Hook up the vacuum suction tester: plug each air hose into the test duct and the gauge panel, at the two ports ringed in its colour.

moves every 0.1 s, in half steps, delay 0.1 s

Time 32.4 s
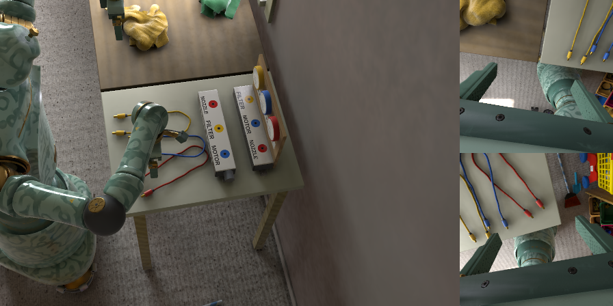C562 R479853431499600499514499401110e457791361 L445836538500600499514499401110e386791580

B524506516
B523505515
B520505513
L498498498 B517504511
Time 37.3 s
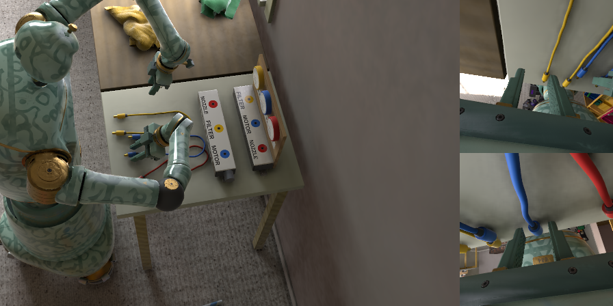C562 R456912462429569490515500401035e489848400 L469886512463593496512500401035e445810567

hold
hold
hold
R498512498502500498465
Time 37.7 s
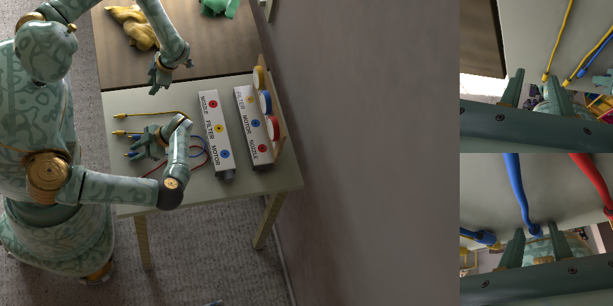C562 R456912462428569489515500401035e489848401 L469886512463593496512500401035e446810567

hold
hold
R496512502
R496510502 L498500498
R494496496502502496500 L497504480500504504500
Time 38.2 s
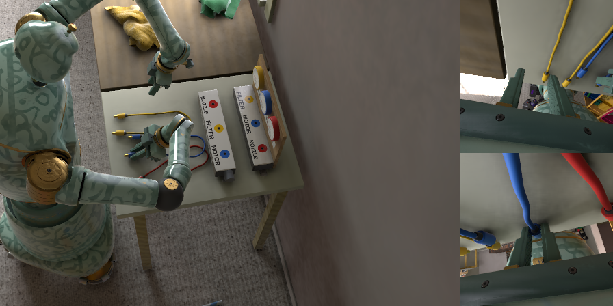C562 R456912461428569489514500401015e489848400 L469886512463593496512500401035e446810567

R492480488502504494500 L493510456500510508500
R487466468502512490500 L492516432500514512500
R485462450502520484500 L488522418500516514500
R482470437500522484500 L486528416500518516500
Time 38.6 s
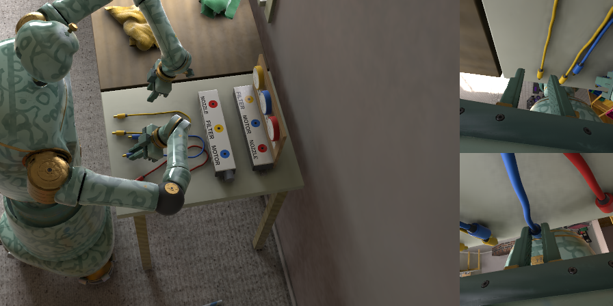C562 R455908459431572493511500401015e490846394 L468888504458591498506500400035e451812560

R480480431500520486500 L486534418500520516500
R478488427498518488500 L488542422499522518500
R478492427498516488500 L488546426501522518500
R482496437498512490500 L490544440502520516500
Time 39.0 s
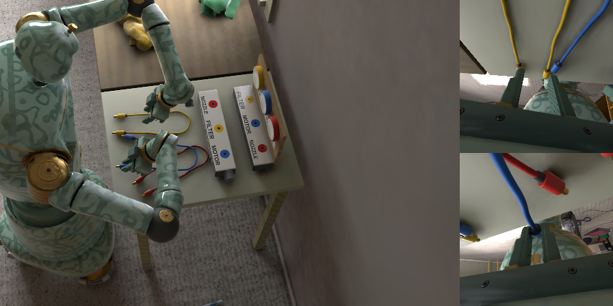C562 R451904445440580503496501400015e487842374 L465895487447584505492500400035e462819542

R485498454498508494500 L491536460502516512500
R491498476 L495520480
L498506494500502502500
R498498500500500500500
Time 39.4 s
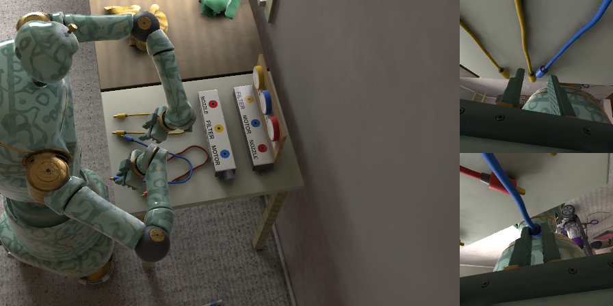C562 R447903435444583506489500401015e482840362 L463902478440579512480500402035e466827529

R500500500 L500500502
hold
L496500498
L484504490
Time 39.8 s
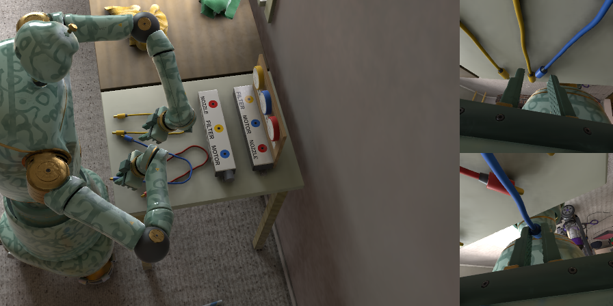C562 R447903435444583507489500401015e482840361 L463902478440579512480500402035e466827529

L471514481
L463530481500498500500
L462544487
L474540493
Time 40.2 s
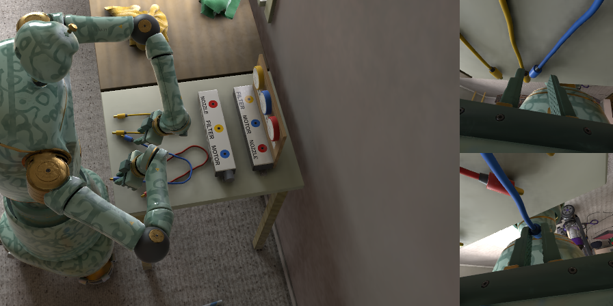C562 R447903435444583507489500401015e482840362 L459904475440579512481500402035e466829528

L486528498
L488512504
L482504511
L476502515
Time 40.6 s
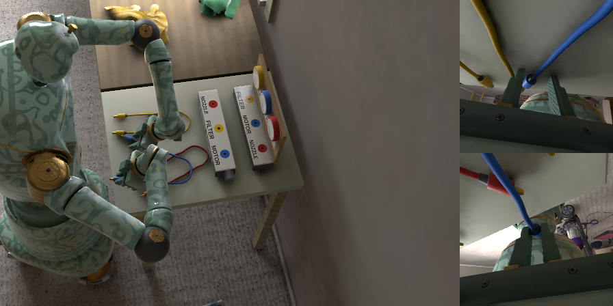C562 R447903435444583506489500401015e482840362 L455911474439579511482500402035e465833528

L476502513500500500500
L480506509
L490510506
L492512504
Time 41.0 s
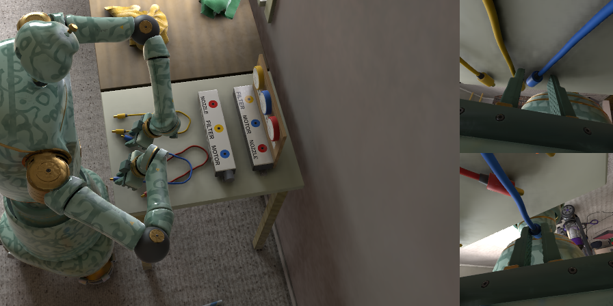C562 R448903435444582507489500401015e482840361 L451911476440579511482500402035e465833531

hold
hold
hold
L488508508
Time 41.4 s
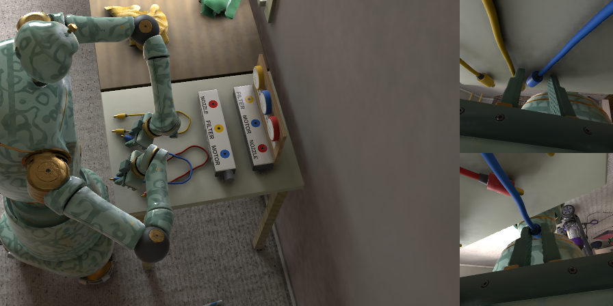C562 R447903435444582507489500401015e482840362 L451911476440579510482499402035e465833531

L486504510502502500465
L484502510
L488502508
hold
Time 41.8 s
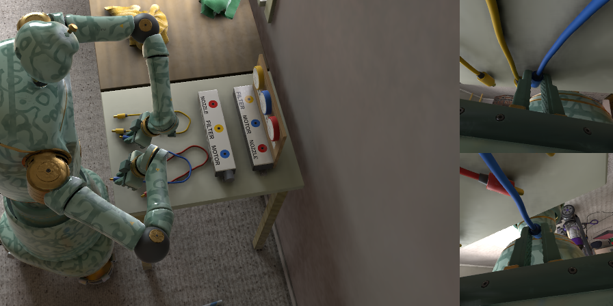C562 R447903435444582507489500401015e482840361 L450911477440579510482499402015e465833533

R500498500 L500498504502500500500
R502492502500500494500 L506480510502500498500
R508484504498502488500 L514460516500500494500
R514482506497504480500 L521458521497502482500
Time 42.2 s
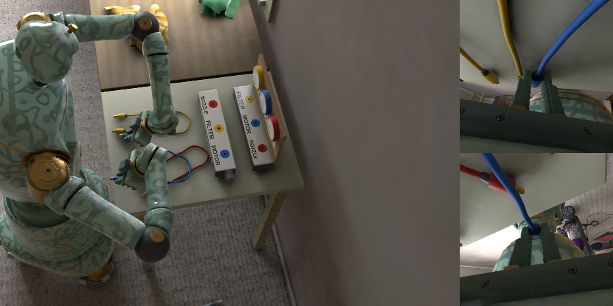C562 R448902435446584506489501401015e482840362 L450909479441580511482500402015e465831533

R518484509497506474500 L529468527495504470500
R524486513497506472500 L537474533493506464500
R528486513497506472500 L541478537493506464500
R532486515495508472500 L549480541491506462500
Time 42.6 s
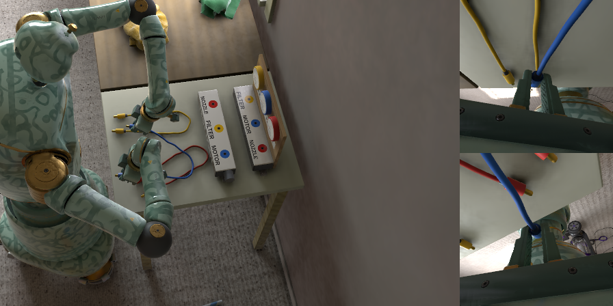C562 R452899437462592506485500401015e483835363 L457902485459591509479500402015e462822541

R534486517495508472500 L551480545491506462500
R537486519495508472500 L557480550491506462500
R541486521495508470500 L561482552491506464500
R543486523495508472500 L565484552491504464500
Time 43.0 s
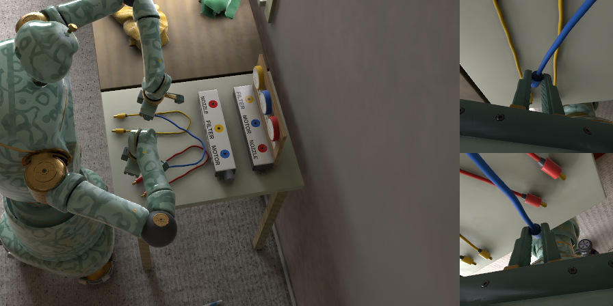C562 R459897440479598504480500402015e486830369 L467899493483598504475500403015e456817554

R547486523493506472500 L568484554491504462500
R549486525493506472500 L570484554491506462500
R553486528493506470500 L572484554489506464500
R555486528493504470500 L577486552489506464500
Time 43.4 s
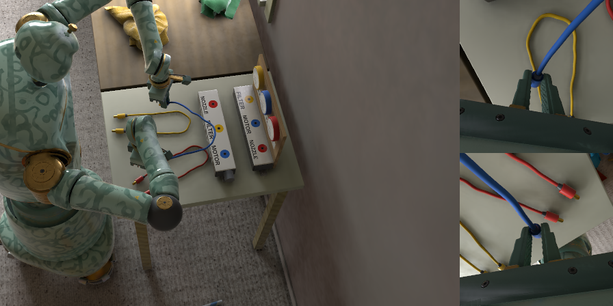C562 R470894446502600499475500403015e489824377 L483896505512599497471500404015e447818567

R557488528493502470500 L581486550489504462500
R557488528493502472500 L581486544489504462500
R559488528493502472500 L583486542489506462500
R561488530493500470500 L587486538487506462500
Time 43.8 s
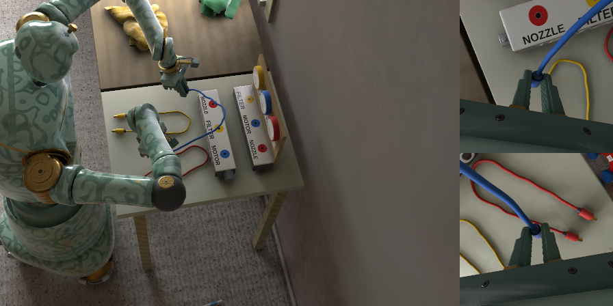C562 R483891451523597494473500404015e491818388 L500893515537592488469500405015e438824577

R563490530493500470500 L587488532487506462500
R561490528493500470500 L585488522487506464500
R561490526493498470500 L586488514487506464500
R563492526493498470500 L588490504485504462500
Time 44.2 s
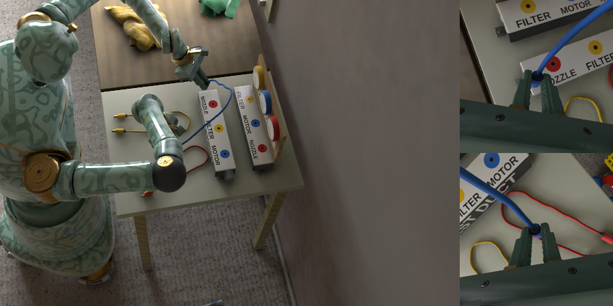C562 R496889457542590488473500404015e491812399 L518890522559578478465501406015e433831581

R563492524493500472500 L588492493485504464500
R561494522493502472500 L593496475491504476500
R560494518493502472500 L595498459496502488500e566510442
R564498516495500478500 L590502439e578504426
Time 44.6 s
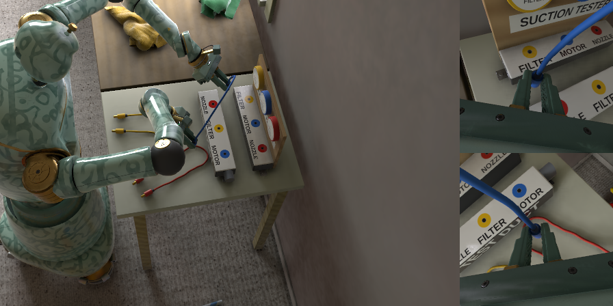C562 R508888462558580484473500404015e489809409 L535889521572563471463501407015e437838577

R570502514496500484500 L582504424e574506416
R574510506 L571506410e569512408
R576514496 L561506404e561512406
R564516486 L545508411e546512417
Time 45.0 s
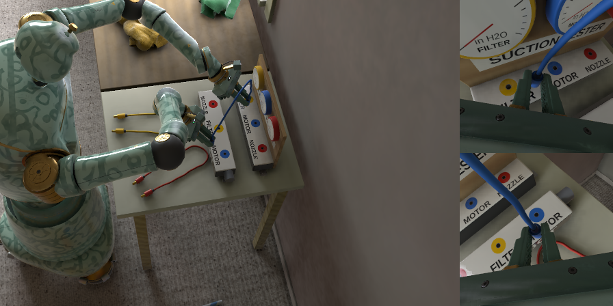C562 R524889464567572481472500404015e489811414 L553891504573562471462501407015e452839560

R545516479 L530506429e532510435
R522508487500500498500 L513502458e515506462
Le504502486
hold
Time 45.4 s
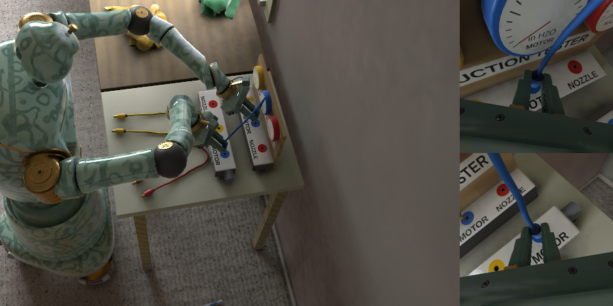C562 R533892461567572481472500404015e490815410 L559892493573562471463501407015e459841547

hold
R498500498
hold
R498498498
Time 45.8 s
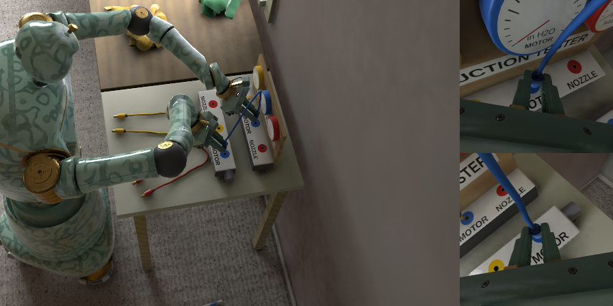C562 R532892461567571481472500404015e490815411 L559892493573562471463500407015e459841547

L498496498
hold
R498498500
hold
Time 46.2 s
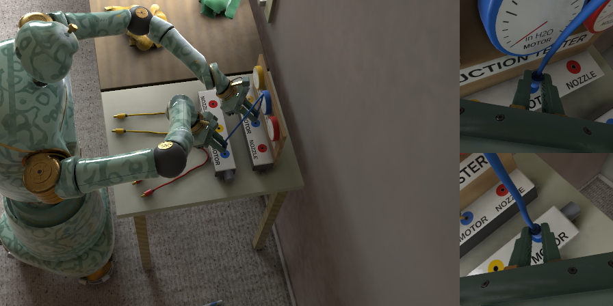C562 R532892461567571481472500404015e490815410 L559892492573562471463500407015e459841547

R498498500
hold
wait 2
R506508498500500502500 L504508502498500500500
R512516498498500502500 L510514502496500500500
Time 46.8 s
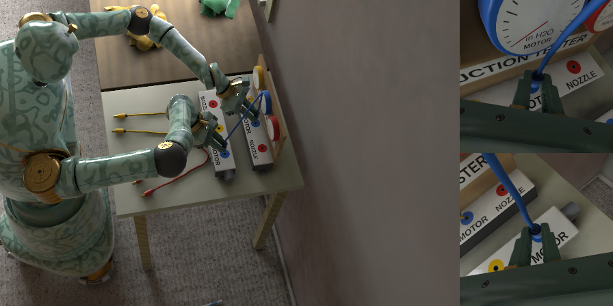C562 R532892461567571481472500404015e490815410 L559892492573562471463500407015e459841547

R510520498 L508518502
R502516502 L504514500
R498514502 L498514500
R498514500 L498514498
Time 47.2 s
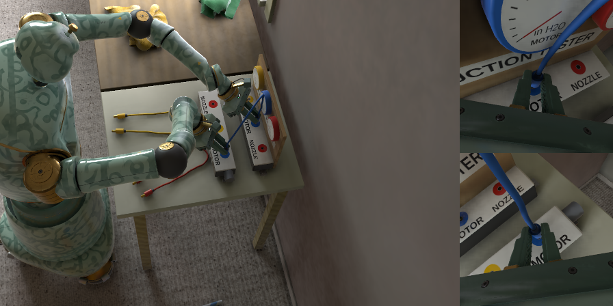C562 R534896461566572480472499404015e491818411 L560895493573561470463499407015e460843545

R500512498 L498512498
hold
R500508498
hold
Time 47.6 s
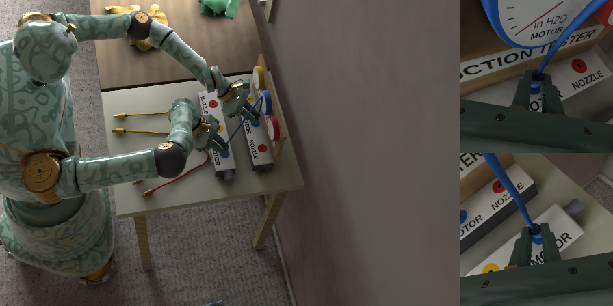C562 R534897461567571480472499404015e491819412 L560896493574560470463499407015e459844545

R500508498 L500510500
R500514496 L498520498502500504500
R500522496502500504500 L498530498
R500532496502500506500 L498540498502500506500
R498536496500500508500 L498546498502500508500
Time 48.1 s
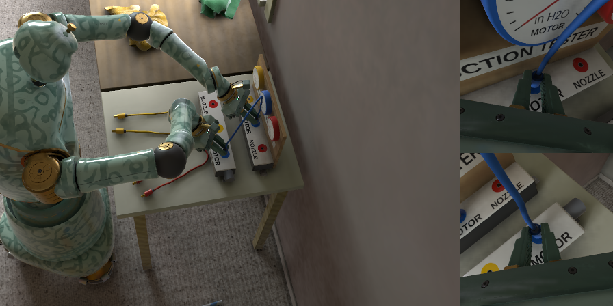C562 R534897461568571481473500404015e491820412 L560897493574561470463499407015e459845544

R500542498 L498554498
R500546498500500510500 L498558498504500512500
hold
L498550498504502512500
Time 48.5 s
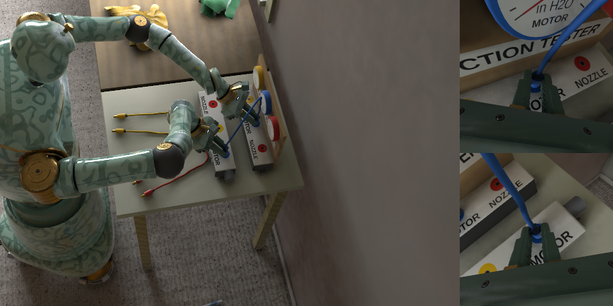C562 R534899461568571481472500404015e491821412 L560899493575560470463499407015e459846543

hold
hold
R500524496500500508500e502512490 L500530498504500508500
R500510496e502504490 L500512498502500506500
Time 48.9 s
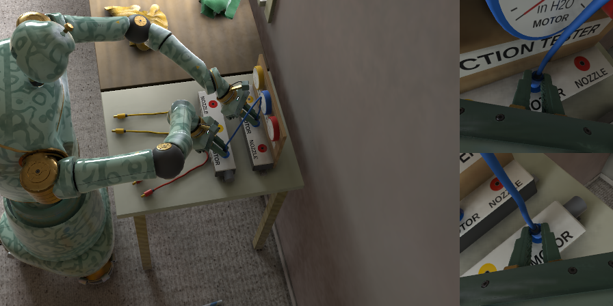C562 R534899461568571481472500404015e491821412 L560899493574560470463499407015e460847543

R500500496500500506500 L500502498
R500494496498500502500 L500494498502500502500
R500492496
L500492498500500500500
